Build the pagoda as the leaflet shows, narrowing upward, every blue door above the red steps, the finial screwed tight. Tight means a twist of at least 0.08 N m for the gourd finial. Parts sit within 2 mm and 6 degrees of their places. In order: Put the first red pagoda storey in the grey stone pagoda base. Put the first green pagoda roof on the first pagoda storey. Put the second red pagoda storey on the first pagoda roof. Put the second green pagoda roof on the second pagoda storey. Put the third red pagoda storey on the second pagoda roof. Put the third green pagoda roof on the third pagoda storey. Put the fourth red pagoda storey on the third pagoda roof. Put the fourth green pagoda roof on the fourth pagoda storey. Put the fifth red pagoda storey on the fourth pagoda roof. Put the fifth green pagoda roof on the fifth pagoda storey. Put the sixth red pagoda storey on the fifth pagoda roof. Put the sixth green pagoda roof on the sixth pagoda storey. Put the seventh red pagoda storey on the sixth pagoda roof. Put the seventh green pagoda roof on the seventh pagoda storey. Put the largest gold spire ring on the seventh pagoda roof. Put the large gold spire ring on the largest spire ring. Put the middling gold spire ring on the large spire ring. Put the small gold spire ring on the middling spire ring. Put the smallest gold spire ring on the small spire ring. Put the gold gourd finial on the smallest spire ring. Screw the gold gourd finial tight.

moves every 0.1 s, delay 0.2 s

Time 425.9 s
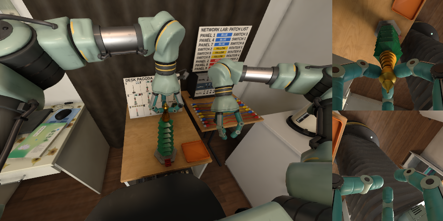C541 R556589311513580442517441421023t500484633i518510647m482511646e608536308 L497570325500600499591500459020t500519632i515490632m485492632e433515295

L500498499500501500500t500495497i493506495m508504496
L500498499500505500500t500492495i490508492m511506493
L500499499500509500500
L500499499501514500500
L500498499501516500500
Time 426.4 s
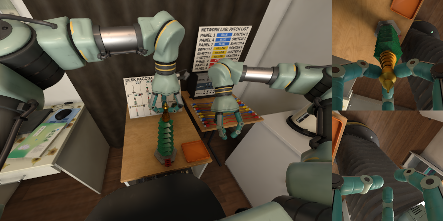C541 R556589311513580442517440421023t500484633i518510647m482511646e608536308 L497570325500600499590500456019t500518632i514490631m485492632e433515295

L500498499501517500500i490508493
L500498499500516500500
L500498499500512500500
hold
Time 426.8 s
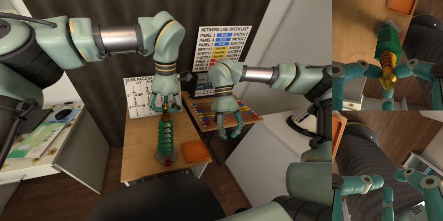C541 R556589311513580442517441421023t500484633i518510647m482511646e608536308 L497570326500600500582500442019t500518632i514490631m485492632e433515295

hold
hold
L500498498500504500500
L500498498500509500500
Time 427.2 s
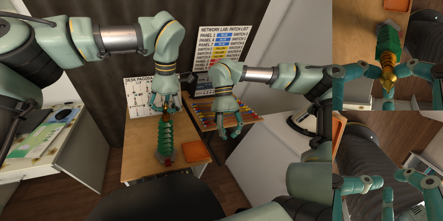C541 R556589311513580442517441421023t500484633i518510647m482511646e608536308 L497570326499600500575500434019t500519632i514490631m485493632e434514295

L500498498500513500500
L500498499500514500500i492509493m512504493
L500498499500514500500
L500498499500513500500
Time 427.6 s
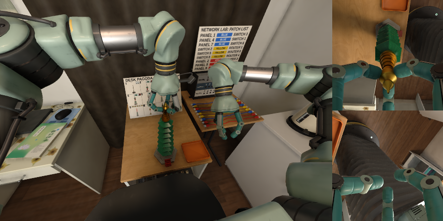C541 R556589311513580442517440421023t500484633i518510647m482511646e608536308 L497571325499600500569500428019t500518632i513490631m485493632e434514295

hold
hold
hold
Li492510493m513503493
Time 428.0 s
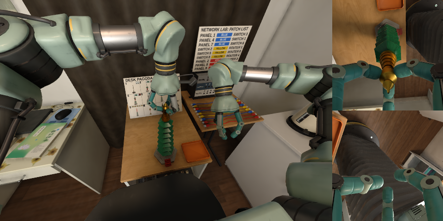C541 R556589311513580442517441421023t500484633i518510647m482511646e608536308 L497571325499600499557500418019t500519632i513489631m485493632e434514295

hold
L500498499501501500500
L500498498500505500500
L500498498500509500500
L500498499500509500500i493511493m513502493
